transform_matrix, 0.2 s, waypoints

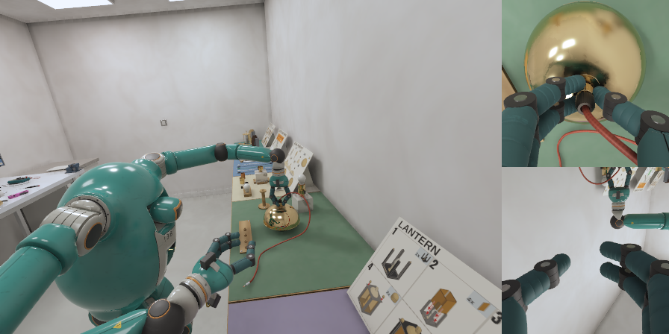R 421 -263 298, 57 82 -1, -82 57 1, 28, tips 0 -23 146, 12 22 147, -12 22 147. L 593 241 137, 0 0 -100, 95 -31 0, 6, tips 0 15 145, 12 -8 146, -12 -10 146. Base. Camera 453 -738 643, 1 95 -30, 99 -4 -10
right matrix: -0.015 -0.819 0.574 0.421 0.001 0.574 0.819 -0.263 -1.000 0.013 -0.007 0.298; gripper: 0.028; thumb: 0.000 -0.023 0.146; index: 0.012 0.022 0.147; middle: -0.012 0.022 0.147
left matrix: 0.311 0.950 0.003 0.593 0.950 -0.311 0.003 0.241 0.004 0.002 -1.000 0.137; gripper: 0.006; thumb: 0.000 0.015 0.145; index: 0.012 -0.008 0.146; middle: -0.012 -0.010 0.146
base: 0.000 0.000 0.000

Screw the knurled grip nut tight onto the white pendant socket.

right matrix: -0.014 -0.819 0.574 0.421 0.001 0.574 0.819 -0.263 -1.000 0.013 -0.007 0.298
left matrix: 0.635 0.773 0.004 0.592 0.773 -0.635 0.000 0.241 0.003 0.003 -1.000 0.137; gripper: 0.000; thumb: 0.000 0.007 0.143; index: 0.012 -0.004 0.144; middle: -0.012 -0.007 0.145
